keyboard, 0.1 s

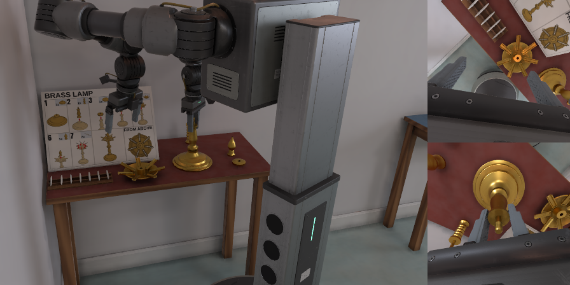R -54 641 1514, 0 100 0, -43 0 -90, 34. L -284 553 1315, -19 97 15, 57 -1 82, 110. Base. Camera 1496, 2 42 91, 100 -4 0

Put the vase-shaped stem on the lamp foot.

R> z12
